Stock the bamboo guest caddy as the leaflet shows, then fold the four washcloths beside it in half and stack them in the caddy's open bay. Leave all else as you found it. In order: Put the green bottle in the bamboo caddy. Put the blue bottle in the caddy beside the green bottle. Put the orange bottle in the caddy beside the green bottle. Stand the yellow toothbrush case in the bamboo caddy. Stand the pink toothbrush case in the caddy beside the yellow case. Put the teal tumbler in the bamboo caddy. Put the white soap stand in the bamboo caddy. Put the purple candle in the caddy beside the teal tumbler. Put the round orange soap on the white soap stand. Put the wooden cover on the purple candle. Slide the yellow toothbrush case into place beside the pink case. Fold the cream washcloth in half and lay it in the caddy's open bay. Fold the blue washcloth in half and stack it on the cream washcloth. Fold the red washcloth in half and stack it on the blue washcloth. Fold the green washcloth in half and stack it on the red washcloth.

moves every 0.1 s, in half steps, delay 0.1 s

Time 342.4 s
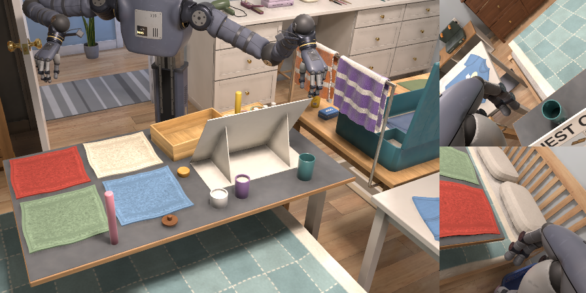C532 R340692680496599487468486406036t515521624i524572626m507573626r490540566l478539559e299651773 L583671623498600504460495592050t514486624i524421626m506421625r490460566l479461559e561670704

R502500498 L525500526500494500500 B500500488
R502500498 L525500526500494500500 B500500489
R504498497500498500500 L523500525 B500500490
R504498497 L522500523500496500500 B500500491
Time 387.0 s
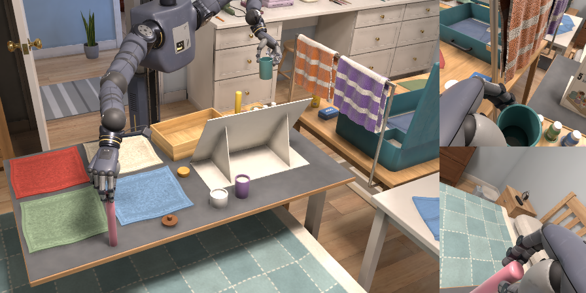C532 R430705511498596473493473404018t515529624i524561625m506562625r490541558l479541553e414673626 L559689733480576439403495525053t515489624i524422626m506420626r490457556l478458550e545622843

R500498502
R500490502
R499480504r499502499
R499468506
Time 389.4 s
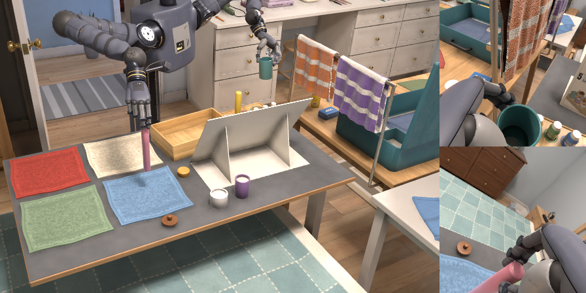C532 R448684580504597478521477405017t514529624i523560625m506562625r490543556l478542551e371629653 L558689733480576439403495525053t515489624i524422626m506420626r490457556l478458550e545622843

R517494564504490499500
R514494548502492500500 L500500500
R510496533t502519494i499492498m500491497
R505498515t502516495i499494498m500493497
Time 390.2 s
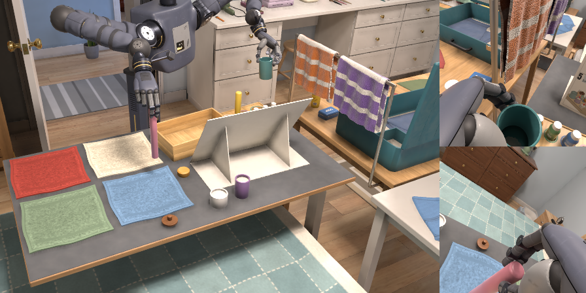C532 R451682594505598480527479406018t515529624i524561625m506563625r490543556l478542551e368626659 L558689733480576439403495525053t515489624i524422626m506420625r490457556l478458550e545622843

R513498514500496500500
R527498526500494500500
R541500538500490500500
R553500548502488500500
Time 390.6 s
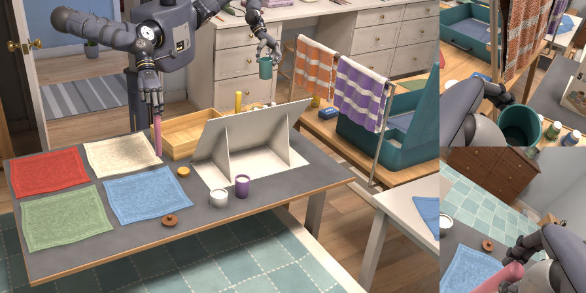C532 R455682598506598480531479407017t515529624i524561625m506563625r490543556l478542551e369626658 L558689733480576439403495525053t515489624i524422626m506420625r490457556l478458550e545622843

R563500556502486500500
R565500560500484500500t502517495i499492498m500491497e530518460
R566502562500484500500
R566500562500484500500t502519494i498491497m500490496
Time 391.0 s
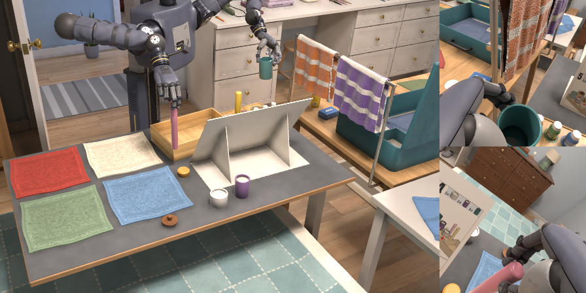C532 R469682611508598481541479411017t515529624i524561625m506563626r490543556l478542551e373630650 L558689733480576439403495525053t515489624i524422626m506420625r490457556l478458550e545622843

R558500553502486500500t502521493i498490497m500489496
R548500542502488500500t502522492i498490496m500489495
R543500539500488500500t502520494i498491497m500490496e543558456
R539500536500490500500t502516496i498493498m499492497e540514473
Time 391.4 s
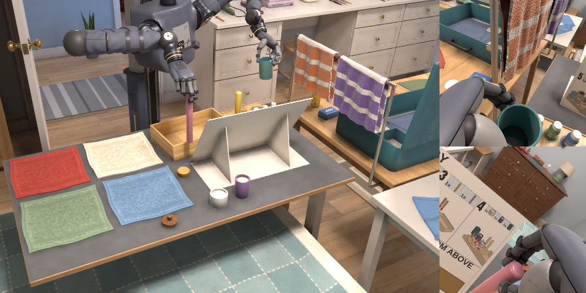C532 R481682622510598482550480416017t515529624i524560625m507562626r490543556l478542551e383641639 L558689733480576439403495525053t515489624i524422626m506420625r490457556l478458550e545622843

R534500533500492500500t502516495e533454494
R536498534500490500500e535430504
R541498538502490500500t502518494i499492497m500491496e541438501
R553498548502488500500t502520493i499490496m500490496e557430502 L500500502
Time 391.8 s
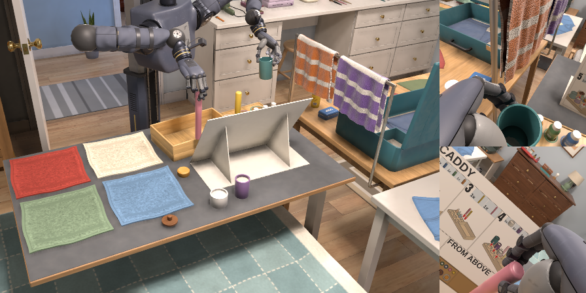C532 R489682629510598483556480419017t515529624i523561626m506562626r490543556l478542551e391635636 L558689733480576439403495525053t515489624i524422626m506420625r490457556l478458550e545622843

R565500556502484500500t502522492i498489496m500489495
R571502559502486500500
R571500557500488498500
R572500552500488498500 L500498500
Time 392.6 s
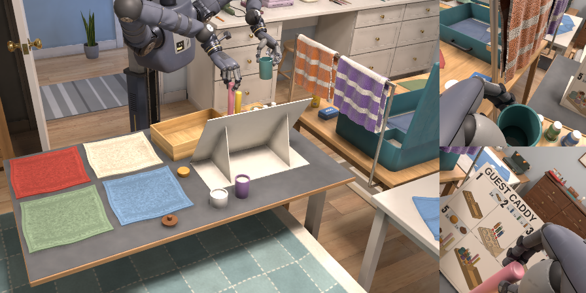C532 R520683653513598486570481431017t515530624i523561625m506562625r490543556l478542551e428609641 L559689733480576439403495525053t515489624i524422626m506420625r490457556l478458550e545622843

R574502550500490498500e581534490
R574502550500488498500e579518509
R570502551502488500500t500519494i499491497m500491496e574514516
R550504552502490500500t501521493i499490497m500490496e560524506
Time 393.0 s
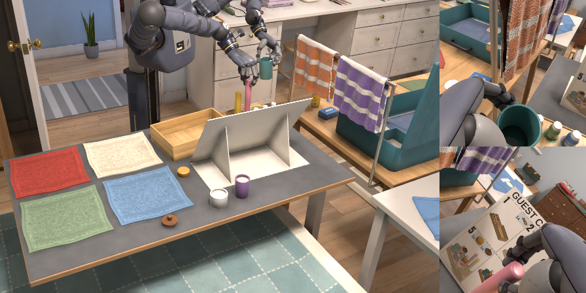C532 R537684664514598487575481437017t515530624i523561625m506562625r490543556l478542551e447614641 L559689732480576439403495525053t515489624i524422626m506420625r490457556l478458550e545622843

R527510548500492498500t501522493e545540492
R501512538500494498500t501519494i498491497m500491496e529538489
R482514536t501515495i498493497m500492497e515528491
R472516535500496498500e509522492
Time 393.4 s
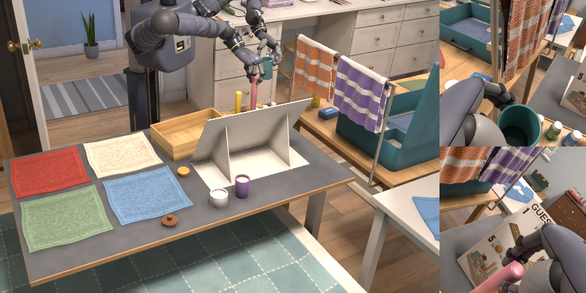C532 R541686675515598488578481441017t515529624i524560625m506562625r490543556l478542551e458621641 L559689733480576439403495525053t515489624i524422626m506420625r490457556l478458550e545622843

R472518535i499493498e509520492
R480520524500498500500e511522494
R490522512e511522494
R495522505e509520494
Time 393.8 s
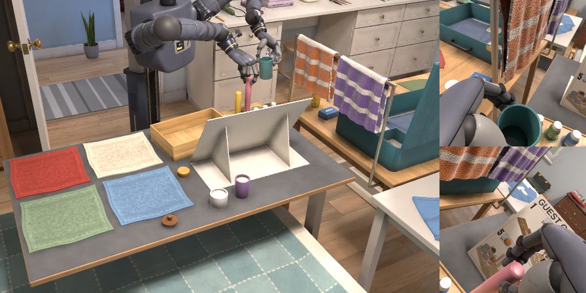C532 R536691681516598488580480443017t515529624i524560625m506562625r490543556l478542551e460626639 L559689733480576439403495525053t515489624i524422626m506420625r490457556l478458550e545622843

R498520502e507518495
R500514500
R500508500
R498504500
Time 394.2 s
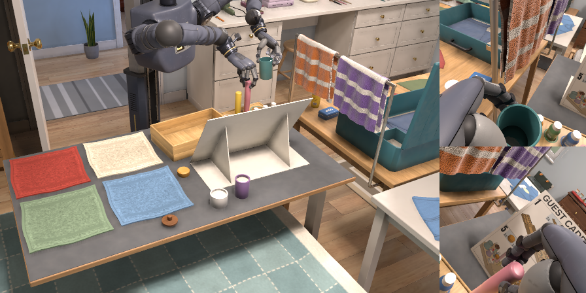C532 R536694681516598488580480443017t515529624i524560625m506562625r490543556l478542551e462630638 L559689733480576439403495525053t515489624i524422626m506420625r490457556l478458550e545622843

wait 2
R500500500
R500500500500498500500
R500502502500494500500e494492499
R500504502500492500500e492488501
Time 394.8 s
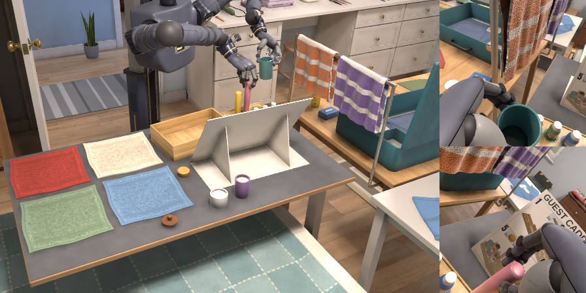C532 R536695681516598488580480443017t515529624i524560625m506562625r490543556l478542551e462630638 L559689733480576439403495525053t515489624i524422626m506420625r490457556l478458550e545622843

R500504502500490500500e492490499
R501504504500488500500e491498495
R501506504500488500500
R499508504502488500500
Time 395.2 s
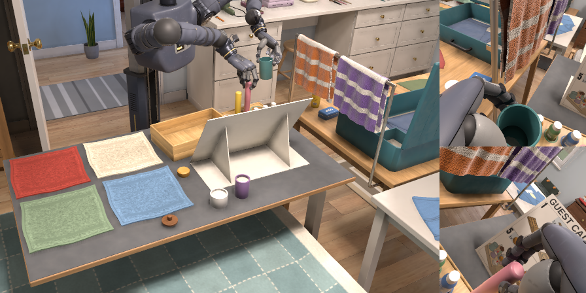C532 R536696682517598489584480449017t515529624i524560625m506562625r490543556l478542551e460628638 L559689733480576439403495525053t515489624i524422626m506420625r490457556l478458550e545622843

R498504502502488500500
R500502502500492500500e491496497
R500502502500494500500e496490503
Re498492502
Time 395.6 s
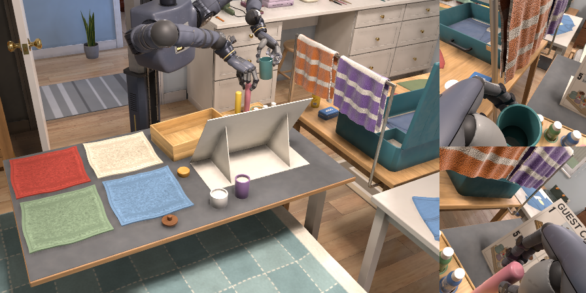C532 R536697683517598491588481456017t515529624i524560625m506562625r490543556l478542551e458629637 L558689733480576439403495525053t515489624i524422626m506420625r490457556l478458550e545622843

hold
hold
hold
R500500500
R500502500
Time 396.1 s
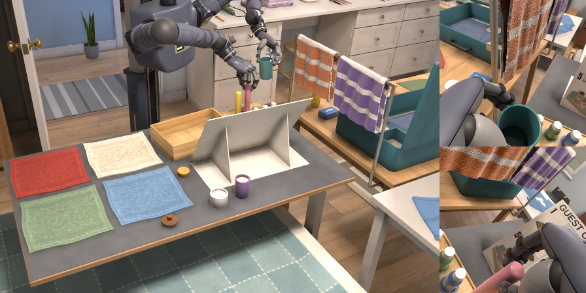C532 R537697683517598492588481458017t515529624i524560625m506562625r490543556l478542551e458628637 L559689733480576439403495525053t515489624i524422626m506420625r490457556l478458550e545622843

R500506500
R500508500
R500508500
R500508500
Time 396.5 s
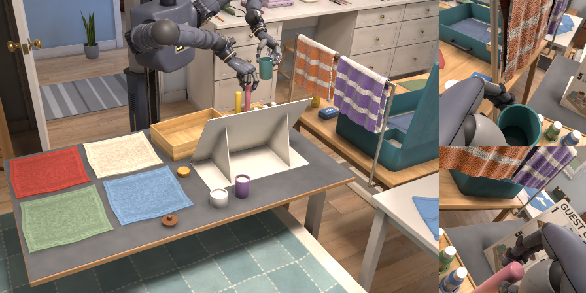C532 R537699683517598492588481457017t515529624i524560625m506562625r490543556l478542551e458629637 L559689733480576439403495525053t515489624i524422626m506420625r490457556l478458550e545622843

R500510500t502516495
R498510500
R498508500
R500504500
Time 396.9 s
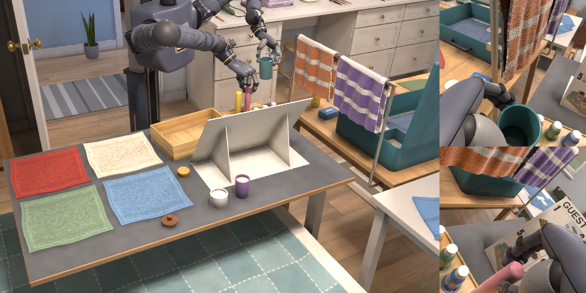C532 R537701683517598492588481458017t515529624i524560625m506562625r490543556l478542551e459630637 L559689733480576439403495525053t515489624i524422626m506420625r490457556l478458550e545622843

R500502500
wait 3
R500500500
R500502500
R500506500
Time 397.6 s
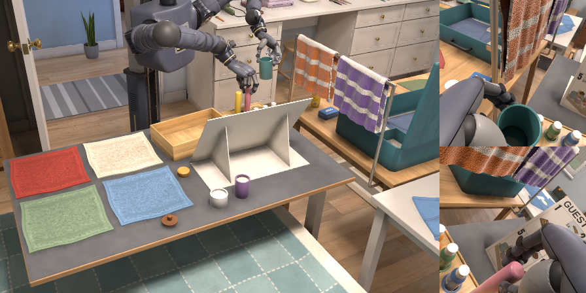C532 R537701683517598492588481457017t515529624i524560625m506562625r490543556l478542551e460630637 L559689733480576439403495525053t515489624i524422626m506420625r490457556l478458550e545622843

R498508500
R498508500
R500508500
R500506500
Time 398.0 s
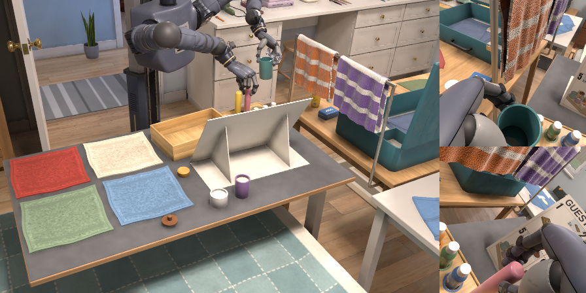C532 R537703683517598492588481457017t515529624i524560625m506562625r490543556l478542551e460631637 L559689733480576439403495525053t515489624i524422626m506420625r490457556l478458550e545622843

R500504500
hold
hold
Rt502512497i499494498m500494498
Rt501504499i499498499m500498499
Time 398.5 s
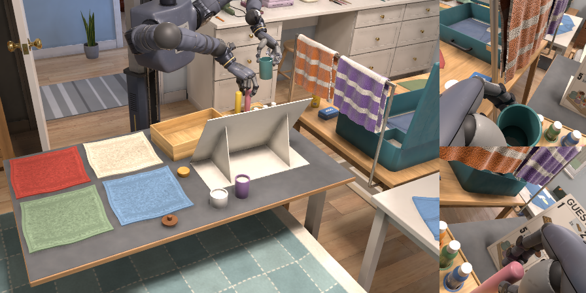C532 R537704683517598492588481458017t515529624i524560625m506562625r490543556l478542551e461631637 L559689733480576439403495525053t515489624i524422626m506420625r490457556l478458550e545622843

Rt500499500i500501500m500501500
Rt500498500i500502500m500502500
Rt500497500i500503500m500503500
Rt500496500i500504500m500504500
Rt500489500i500514500m500512500r500498504l500499504
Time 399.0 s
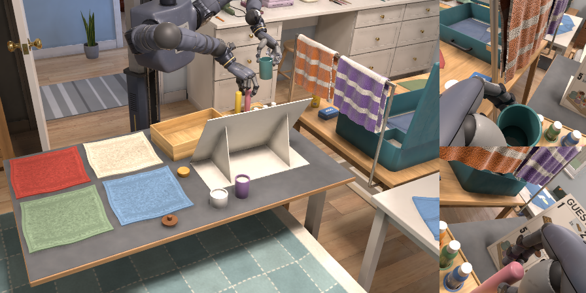C532 R537704683517598492588481458022t515526624i524563625m506565626r490543556l478542551e461631637 L559689733480576439403495525053t515489624i524422626m506420625r490457556l478458550e545622843

Rt500492500r500499504l500499503
Rr500498507l501498506
Rr500500504l500500503
Rr500500504l500500503
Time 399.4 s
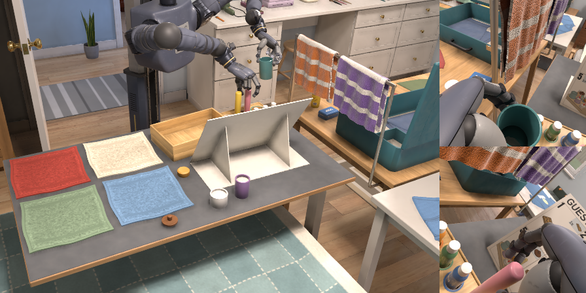C532 R537704683517598492588481457043t515518624i524576625m506576626r490542560l478540554e461631637 L559689733480576439403495525053t515489624i524422626m506420625r490457556l478458550e545622843

Rr500500502l500500502
Rr500500502
hold
Rr500500501l501500501
Rr500499501
hold
Rr500499501l500499501
hold
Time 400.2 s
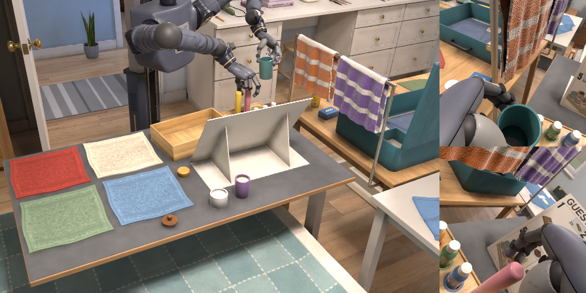C532 R537704683517598492588481457044t515517624i524577625m506577626r490540566l479539559e461631637 L559689733480576439403495525053t515489624i524422626m506420625r490457556l478458550e545622843

hold
R498492500
R498482500
R500470500
R500462500
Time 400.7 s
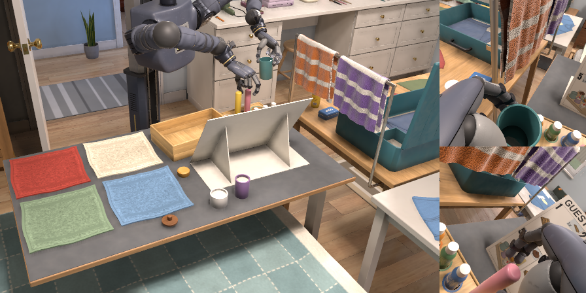C532 R537702683517598492588481457044t515517624i524577625m506577626r490540566l478539560e460630637 L559689733480576439403495525053t515489624i524422626m506420625r490457556l478458550e545622843

R500458500
R498458498
R492462491
R482466481500502500500e464494490
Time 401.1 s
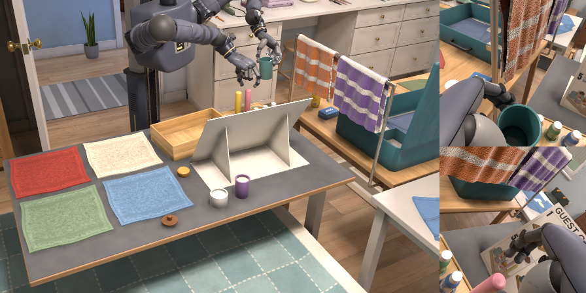C532 R536693682517598492588481457044t515517624i524577625m506577626r490540566l478539560e456625638 L559689733480576439403495525053t515489624i524422626m506420625r490457556l478458550e545622843

R465476459500506500500e444504479
R447488440500510502500
R437494430500510502500e407500478
R437496428500510502500e401506481
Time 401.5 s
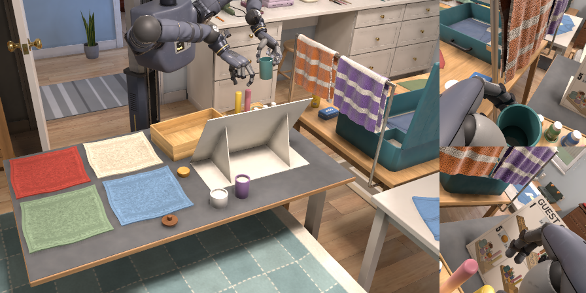C532 R527688672516598491586481453044t515517624i524577625m506577626r490540566l478539560e444625634 L559689733480576439403495525053t515489624i524422626m506420625r490457556l478458550e545622843

R437496430502510502500
R437496430503512504500 Lt503473495
R437498428501512504500
R439498427501510504500
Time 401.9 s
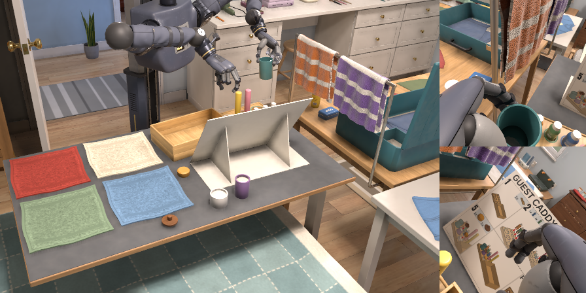C532 R513687656514599491582483446044t515517624i524577625m506577626r490540566l478539560e421630630 L559689733480576439403495525053t515489624i524422626m506420625r490457556l478458550e545622843

R437496430500510502500
R437496430500510502500
R437496428501510504500
R439498427501510504500
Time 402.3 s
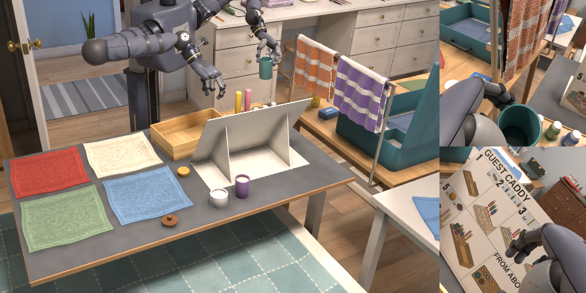C532 R499687640512599491578485440044t515517624i524577625m506577626r490540566l478539560e400644630 L558689733480576439403495525053t515489624i524422626m506420625r490457556l478458550e545622843

R444498424500508502500
R449500419502506502500
R453502417504504501500
R457504414506504499500e467548522
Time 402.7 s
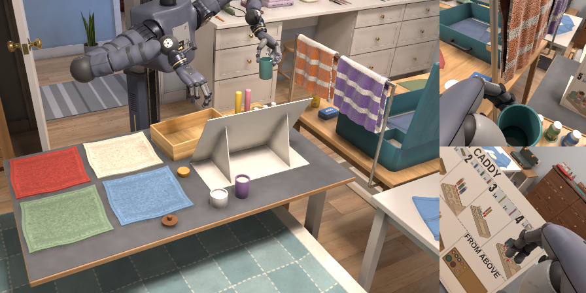C532 R487687623511599493575487435044t515517624i524577625m506577626r490540566l478539560e387663634 L558689733480576439403495525053t515489624i524422626m506420625r490457556l478458550e545622843

R457504414506502499500
R457504414504502499500
R459500414504502499500
R457502414506502499500
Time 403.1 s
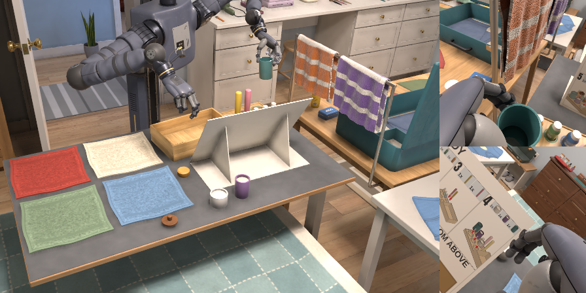C532 R478688604511599497574490433044t515517624i524577625m506577626r490540566l478539560e381672638 L558689733480576439403495525053t515489624i524422626m506420625r490457556l478458550e545622843

R457504414506502499500 Lt501473495i499515497
R457504414506504499500
R457504414504504499500
R459502416504502499500
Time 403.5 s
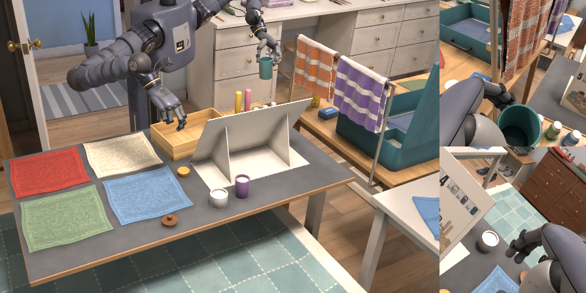C532 R468688585512599502573493432044t515517624i524577625m506577626r490540566l478539560e381674639 L558689733480576439403495525053t515489624i524422626m506420625r490457556l478458550e545622843

R462502423504502499500
R468502434504502499500
R475502452
R482500467502500500500
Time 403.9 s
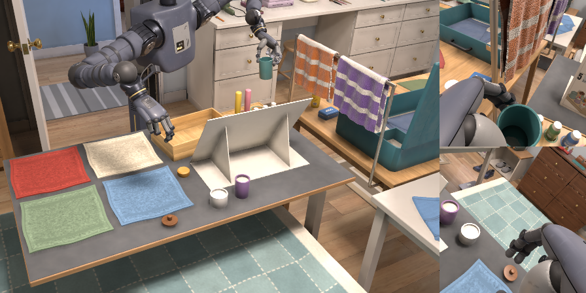C532 R460689569513599506572495431044t515517624i524577625m506577626r490540566l478539560e384670636 L559689733480576439403495525053t514489624i524422626m506420625r490457556l478458550e545622843

R491500483
hold
hold
hold
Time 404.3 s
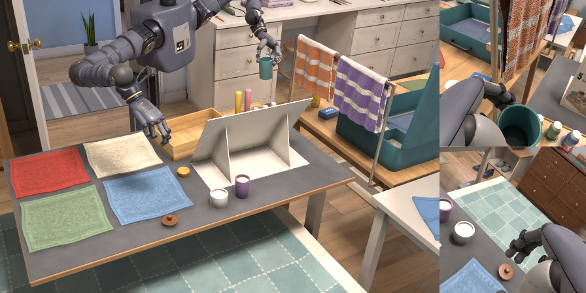C532 R459689566513599507572495431044t515517624i524577625m506577626r490540566l478539560e385667635 L559689733480576439403495525053t514489624i524422626m506420625r490457556l478458550e545622843

hold
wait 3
L497502494500502502500
L494506487501504504500
L492510477501508504500
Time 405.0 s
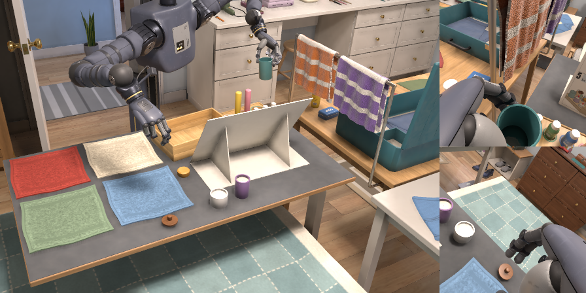C532 R459689566513599506572495431044t515517624i524577625m506577626r490540566l478539560e385667635 L558690732478576439404494526053t514489624i524422626m506420625r490457556l478458550e545622842

L491514469501510506500
L490516467501510508500t503473495
L488516468501510508500
L486514468501510506500
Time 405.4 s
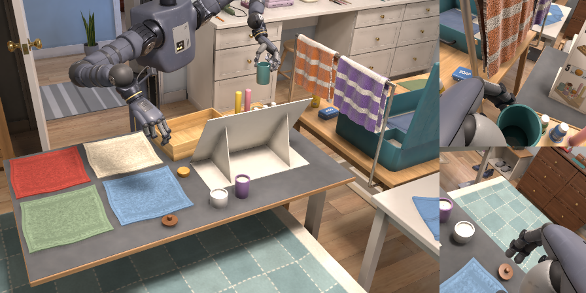C532 R459689566513599506572495431044t515517624i524577625m506577626r490540566l478539560e385667635 L556693725470576442406489533053t515489624i524422626m506420625r490457556l478458550e548621835

L488512468501510506500
L492510477501508506500
L496506487501504504500
L497504494
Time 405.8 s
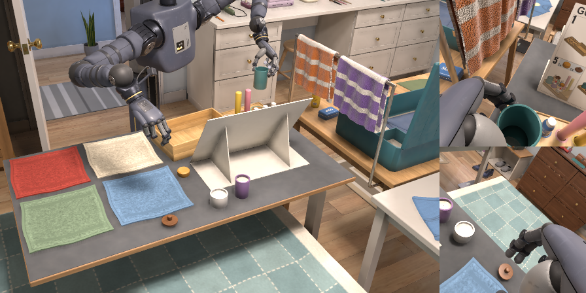C532 R459689566513599507572495431044t515517624i524577625m506577626r490540566l478539560e385667635 L553696719463575445409484539053t515489624i524422626m506420625r490457556l478458550e551619827

R500498502
hold
hold
hold
R500510500e496504501 L500508500e498506498
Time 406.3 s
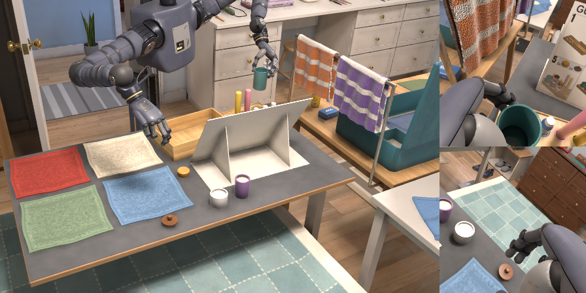C532 R459689566513599507572495431044t515517624i524577625m506577626r490540566l478539560e385667635 L553696719463575445409484539053t515489624i524422626m506420625r490457556l478458550e551619826

R500524500e496520501 L500522502e498522498
R500538500e498538500 L500538502e500538500
R500546500e498544502 L500548500e504548499
R500550500e496544503 L500550500e506550499
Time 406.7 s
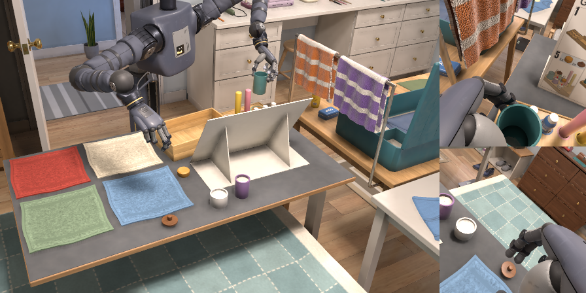C532 R459696566513599506572495431044t515517624i524577625m506577626r490540566l478539560e384672636 L553703719463575445409484539053t515489624i524422626m506420625r490457556l478458550e551624826

R500542500e498540500 L500540500e502542500
R500536500e500540500 L498536500e500538500
R500536500e500540500 L498536500e498538500
R500534500e500538500 L500532500e494534501
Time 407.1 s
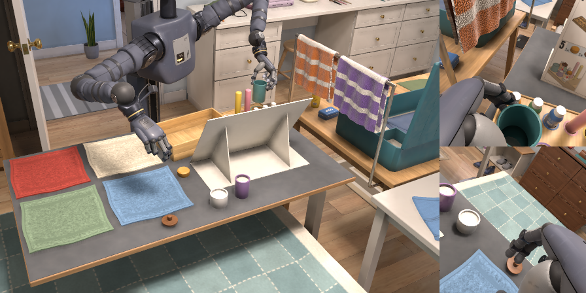C532 R459705566513599506572495431044t515517624i524577625m506577626r490540566l478539560e384681636 L553712719463575445409484539053t515489624i524422626m506420625r490457556l478458550e552634826

R500522500e500530500 L500520500e492520501
Le496506499
hold
hold
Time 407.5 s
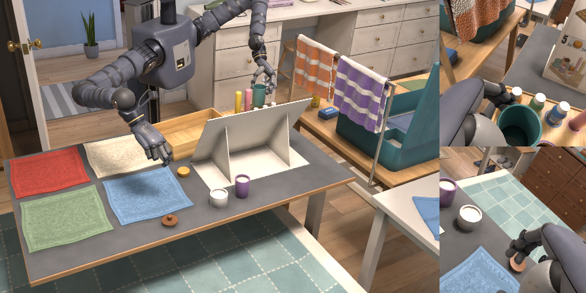C532 R459709566513599506572495431044t515517624i524577625m506577626r490540566l478539560e384687635 L553716718463575445409484539053t515489624i524422626m506420625r490457556l478458550e551639826

hold
hold
L500504502
L500508502502500498500
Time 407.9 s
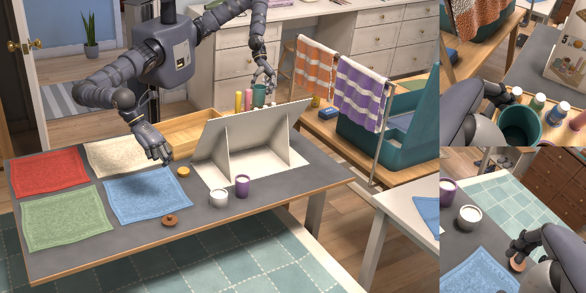C532 R459709566513599507572495431044t515517624i524577625m506577626r490540566l478539560e384687635 L553716719463575445409484539053t515489624i524422626m506420625r490457556l478458550e551639826

L502512502
L502514500502502498500
L502516502
L502518502502500498500
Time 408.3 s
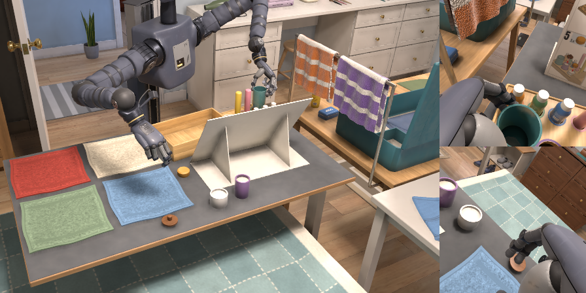C532 R459709566513599507572495431044t515517624i524577625m506577626r490540566l478539560e384687635 L553719719464576446409485540053t515489624i524422626m506420625r490457556l478458550e552641825

L502514502
L500512502
L500508500
hold
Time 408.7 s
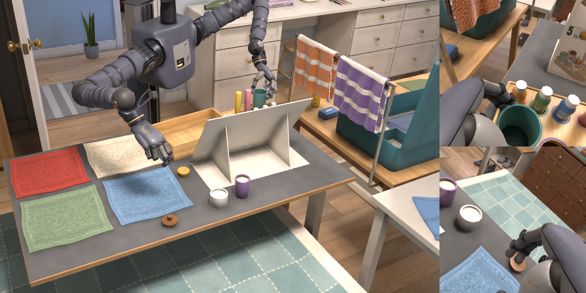C532 R459709566513599507572495431044t515517624i524577625m506577626r490540566l478539560e384687635 L554722719464577447409485539053t515489624i524422626m506420625r490457556l478458550e554644825

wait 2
L498500502
L498502500
L500504500
L500504500
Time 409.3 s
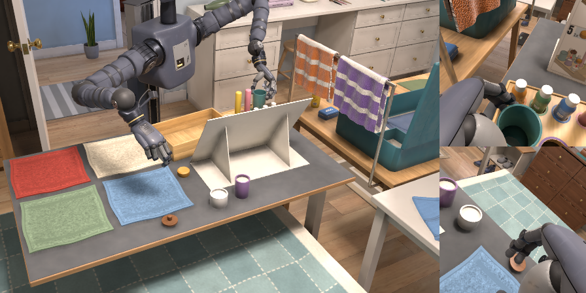C532 R459709566513599507572495431044t515517624i524577625m506577626r490540566l478539560e384687635 L553723719464577446409485539053t515489624i524422626m506420625r490457556l478458550e554645825

L500504500
L500506500
L500506502
L500506502
